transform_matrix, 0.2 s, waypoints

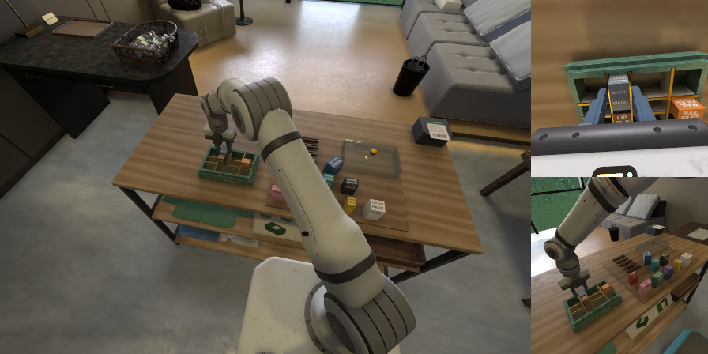R 573 445 77, 0 0 -100, -1 -100 0, 35. Base. Camera -5 164 769, 56 11 -82, 19 -98 0
matrix: 1.000 -0.014 0.000 0.573 -0.014 -1.000 -0.001 0.445 0.000 0.001 -1.000 0.077; gripper: 0.035
base: 0.000 0.000 0.000

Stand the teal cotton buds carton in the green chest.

matrix: 1.000 -0.008 0.004 0.573 -0.008 -1.000 0.005 0.445 0.004 -0.005 -1.000 0.100
base: 0.001 0.000 0.000
